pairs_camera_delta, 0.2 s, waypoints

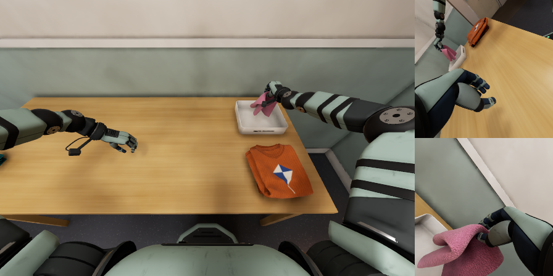R 306 -229 711, -1 7 100, -1 -100 7, 5, tips 8 32 103, 18 49 106, 3 51 106, -11 45 103. L -330 51 575, -1 61 79, -98 14 -11, 20, tips 12 -23 104, 18 -56 105, 4 -55 105, -11 -56 102. Base. Head 0 52. Camera 618, 0 -61 -79

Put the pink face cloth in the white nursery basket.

R: position x=+1 y=-4 z=+3 rotation rx=+0.0 ry=+0.0 rz=+0.1 grip=-5 thumb thumb_x=+6 thumb_y=+19 thumb_z=-8 index index_x=-1 index_y=-12 index_z=-5 middle middle_x=+1 middle_y=-7 middle_z=-4 ring ring_x=+1 ring_y=-3 ring_z=-1 | L: grip=-1 thumb thumb_x=+0 thumb_y=+0 thumb_z=+0 middle middle_x=+0 middle_y=+0 middle_z=+0 ring ring_x=+0 ring_y=+0 ring_z=+0 | base forward=+0 left=+0 turn_left=+0.0
